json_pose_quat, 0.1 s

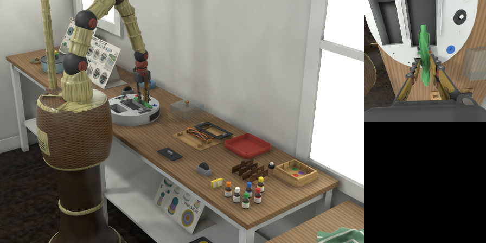R 489 117 140, 1 -1 -100, 100 5 1, 28. Base. Camera -974 -2539 1400, 50 76 -42, 84 -55 0
{"arm": {"position": [0.489, 0.117, 0.140], "rotation": [0.006, 0.690, 0.723, -0.002], "gripper": 0.028}, "base": [0.000, 0.000, 0.000]}

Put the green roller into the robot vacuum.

{"arm": {"position": [0.479, 0.169, 0.135], "rotation": [0.002, 0.690, 0.724, 0.001], "gripper": 0.017}}
